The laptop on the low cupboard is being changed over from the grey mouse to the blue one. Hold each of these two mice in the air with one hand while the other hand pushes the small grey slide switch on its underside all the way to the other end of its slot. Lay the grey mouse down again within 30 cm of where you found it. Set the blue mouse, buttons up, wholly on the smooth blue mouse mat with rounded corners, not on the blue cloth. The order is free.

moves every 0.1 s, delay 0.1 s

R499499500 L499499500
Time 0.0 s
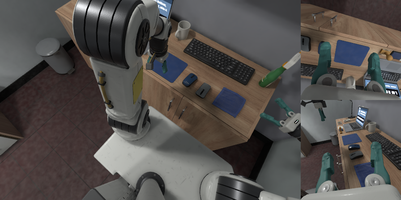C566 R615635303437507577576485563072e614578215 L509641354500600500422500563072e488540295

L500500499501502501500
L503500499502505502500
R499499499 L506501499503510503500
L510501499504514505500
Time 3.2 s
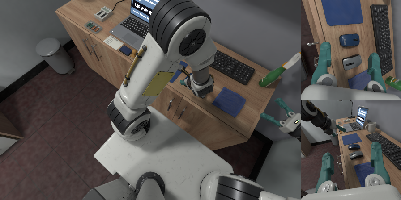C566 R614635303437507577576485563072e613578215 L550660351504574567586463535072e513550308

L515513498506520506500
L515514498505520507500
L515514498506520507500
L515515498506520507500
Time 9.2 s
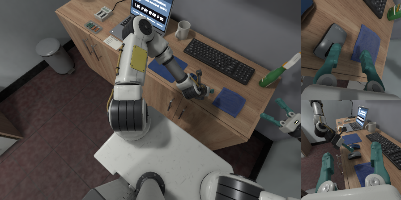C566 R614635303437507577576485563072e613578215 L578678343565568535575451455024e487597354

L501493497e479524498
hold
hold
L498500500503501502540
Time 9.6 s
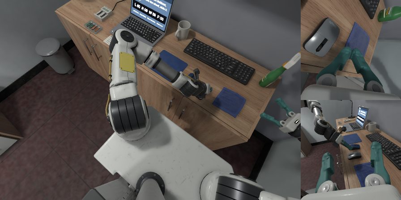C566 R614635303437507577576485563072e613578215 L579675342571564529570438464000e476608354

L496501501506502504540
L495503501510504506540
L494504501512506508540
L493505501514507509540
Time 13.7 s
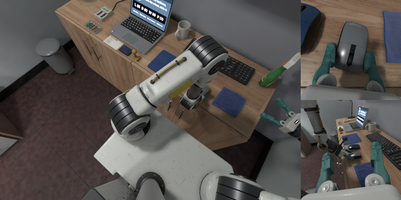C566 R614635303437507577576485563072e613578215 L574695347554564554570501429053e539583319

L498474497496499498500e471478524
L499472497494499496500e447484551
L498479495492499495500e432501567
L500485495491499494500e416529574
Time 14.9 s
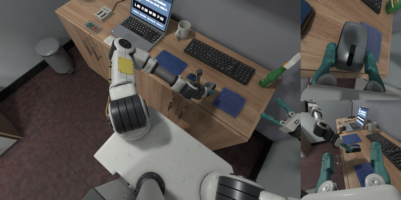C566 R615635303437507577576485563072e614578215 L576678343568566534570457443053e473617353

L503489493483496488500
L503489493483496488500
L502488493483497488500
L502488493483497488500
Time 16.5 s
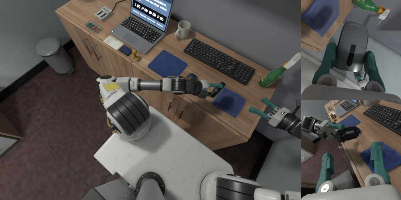C566 R609645310446536576584516552072e610569224 L581661333596529504527407524053e453648332

R486516513483505502500 L502487494483497488500e500517481
R481517516487504502500 L502488493483496488500e501517481
R478516518492503501500 L502488494484496489500
R477514518496502500500 L502489495486497490500
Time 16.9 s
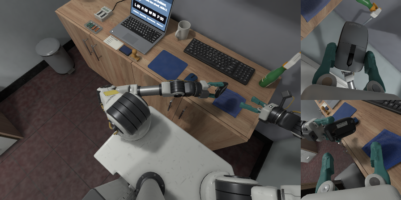C566 R604651316449549571586529542072e608566231 L582656331599514504511412545053e453655324

R479512516 L501491496489498492500
R481510514 L500493497491498494500
R487506509 L500496498495499496500
R494502504500500500500
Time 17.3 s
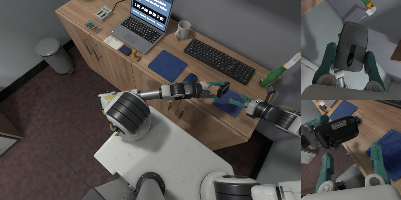C566 R596656322450551570586530540072e610569236 L583653330600505505501419558053e454659318

L499499499
L499499499
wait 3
R499499499
L500500498
hold
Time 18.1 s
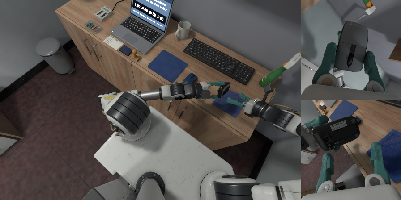C566 R596656323450551570586530540072e610570237 L583653330600504505500419558053e454660318

R499499499
hold
hold
R496497503
R492496508501500499500
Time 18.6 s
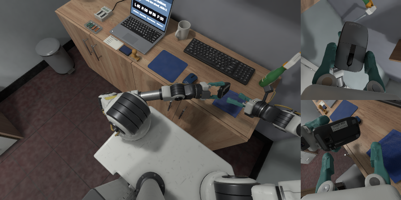C566 R596656323450551570586530540072e610570237 L583654330600504505500419558053e454660318

R489497510
R488500510
R490502507
R493502505
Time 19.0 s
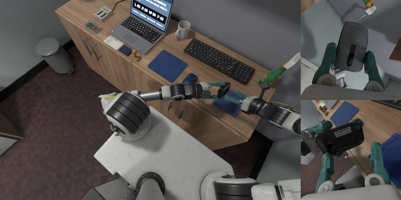C566 R593656326450551570587529541072e611570238 L583654330600504505500419558053e454660318

R495502503
R496502503 L499498499
R497502504
R498503505
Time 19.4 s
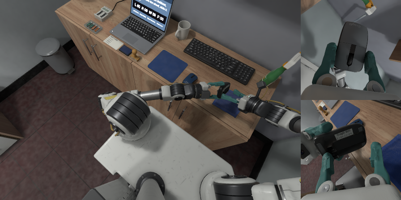C566 R591657328450551570586529541072e611572240 L583654330600505505501419558053e454660318

R499504506
R500504506 L501497497499500499500
R501504506
R502504506
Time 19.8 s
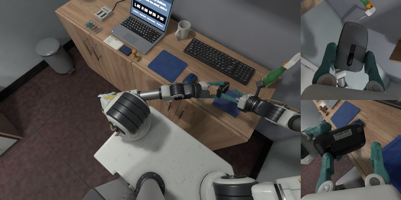C566 R591658329449550570586530542072e612573241 L582654331600505506501418558053e453660318

R502503506
hold
hold
hold
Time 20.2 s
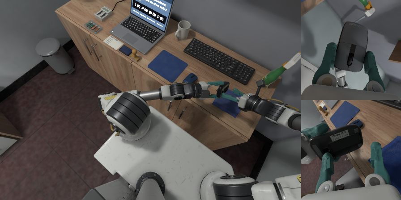C566 R592658330448550569586530542072e612573242 L583654331600505506501419558053e454660317

R499500500
R500498498
R501497496
R503496494
R506495489
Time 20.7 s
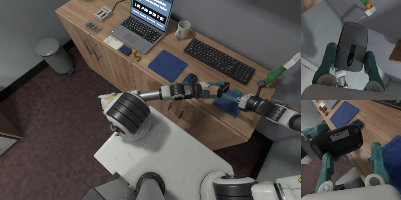C566 R592658329449550570586530542072e612573241 L583654330600505506500419558053e454660317

R509494485e499495487
R509496483e499496487
R507498484
R504499489
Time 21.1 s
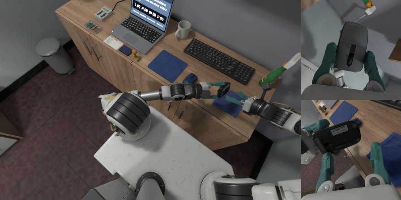C566 R595656324450551570587529541072e611571237 L583653330600504505500419559053e454660317

R501499495
hold
hold
hold
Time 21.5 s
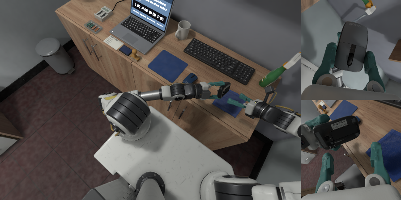C566 R596656322450551570587529541072e611570235 L583653330600504506500419559053e454660317

R504496495 L499501500503500502500
R510493491 L498503501507501504500
R517488485 L497506502511502507500
R521486482 L497508503514503510500
R524485480499500500500 L497511504517504512500
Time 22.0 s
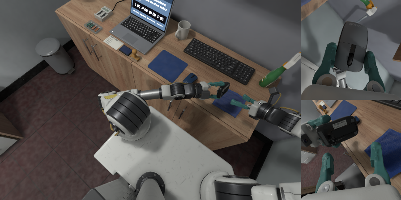C566 R600654319450551570587529541072e609568234 L583655330600509505505415553053e453658320

R522486482 L497511505518504512500
R518488485 L496511506518504512500
R513491489500500501500 L496511505518504512500
R507495493 L496511505518504512500
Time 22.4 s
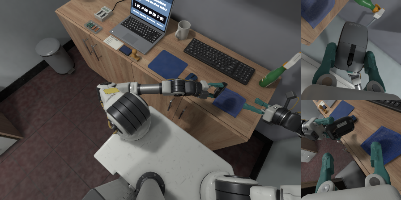C566 R608649312450551570587529540072e606563231 L582659332597523503521407532053e453652328

L496511505518504512500
L496511506518504512500
L495511506517503512500
L496511506518503512500
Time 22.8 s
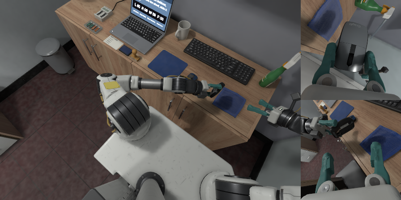C566 R610648310450551570586530540072e605563231 L580664335593537505537407508053e454645334

L496511505518504512500
L496511505518504512500
L495511506518504512500
L495510506518504512500
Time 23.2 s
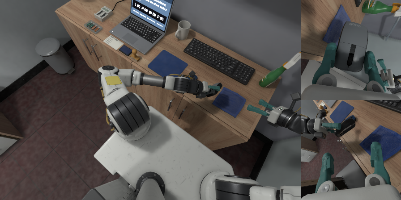C566 R610648311450551570586530540072e606563231 L579668337586549511551415485053e457640340

L496510506518504512500e511488511
L496510506518504512500e513490510
L496510506518503512500
L495510506518503512500
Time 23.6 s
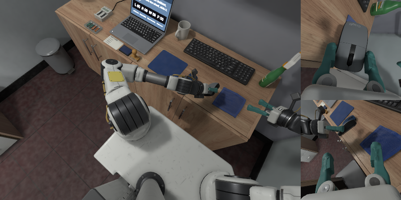C566 R610648311450551570586530540072e606563231 L578673340578559520562430463053e460635344

L496510506518504513500
L496511506518504513500e521477515
L496511506517504512500e531458520
L495510505517504513500e549428523
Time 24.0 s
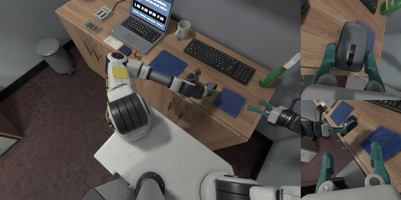C566 R610648311450551570586530540072e606563231 L576677342569565531569452446053e467629349

L495510505517504513500e573401515
L496509505518504513500e594395494
L496510507518503512500e604408469
L496514507517503511500e602434450
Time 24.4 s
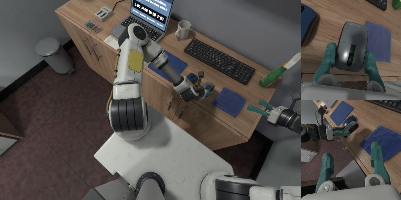C566 R610648310450551570586530540072e606563230 L575682344561567542571477434053e491598353

L496517507515502510500e592462441
L497521505510501507500e570488450
L498524503e549506463
L497524500e537512470
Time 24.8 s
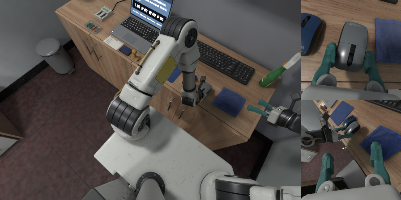C566 R610648311450551570586530540072e605563231 L574688347555564553570499428053e524581335

L496519500e530510472
L497509499e519505480
hold
L498501499
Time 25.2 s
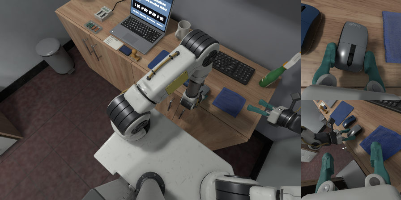C566 R610648310450551570586530540072e605563231 L574695347555564554570500429053e535584325

hold
hold
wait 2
R498499501
hold
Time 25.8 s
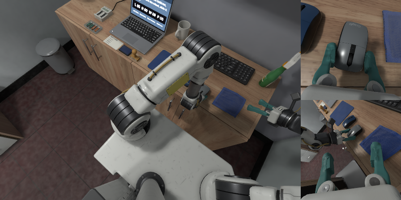C566 R610648311450551570586530540072e605563231 L574695347554565554570500429053e536584325

hold
hold
L498501500500500500519
hold
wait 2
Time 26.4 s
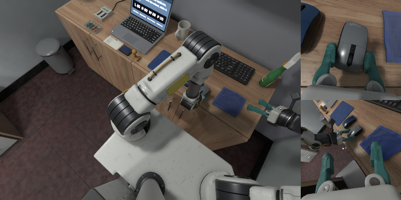C566 R610648311450551570586530540072e605563231 L574695347554564554570501429054e536584325

hold
hold
L499497499
L498489499
L498479500
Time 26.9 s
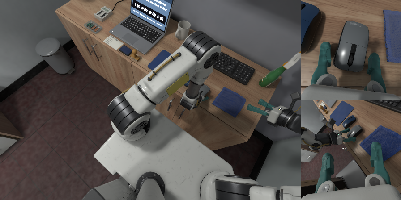C566 R610648311450551570586530540072e605563231 L574695347554565554570501429072e536584325

L495467505
L493463512499500501500e473466506
L491473519498500502500e452481535
L491487524498500502500e436503557
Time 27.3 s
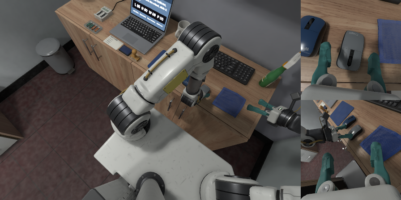C566 R610648311450551570586530540072e605563231 L572685349554565554570501429072e530574324

R498499501 L491495528498500501500e433517557
L492496530498500501500e444516540
L490496533498501501500e454511526
L487497539497501502500e462506516
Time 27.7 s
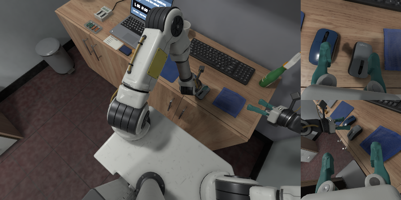C566 R610648311450551570586530540072e605563230 L570682358552568552570501429072e509576342

L487497538497501502500e472502509
L489498531
L494498517499500501500
L497499507
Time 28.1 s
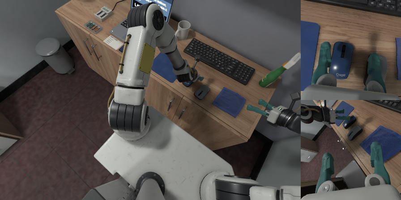C566 R610648311450551570586530540072e605563231 L566681372550571549570500428072e497578346

hold
hold
hold
L501507502500499500500
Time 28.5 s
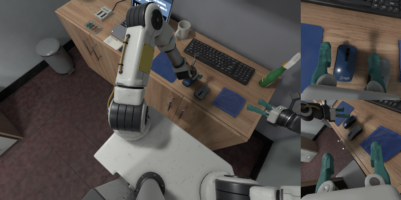C566 R610648311450551570586530540072e605563231 L565681374550572549570500428072e497578346

L503514504500498500500
L504520505500498500500e504523509
L504522504500498500500e500526510
L502522503e493530512
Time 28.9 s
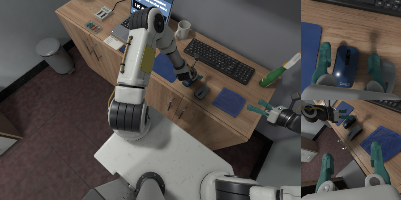C566 R610648311450551570586530540072e605563231 L566687375549572550571500430072e498582348

L502520502500499499500e491530511
L501518501e485532511
L501516501e487529508
L500509501500500500500e489520505
